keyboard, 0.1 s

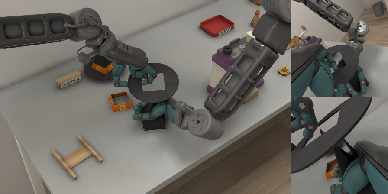R -22 789 769, -91 41 8, 9 0 100, 13, tips 15 19 124, 21 47 125, 4 47 126, -12 86 121. L -27 692 760, 9 100 0, -99 9 -5, 20, tips 17 -22 106, 17 -70 108, 6 -44 67, -10 -42 60. Base. Camera 826, 0 69 72, 100 0 0

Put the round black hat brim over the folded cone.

R> x2 L> f4 q1 x3
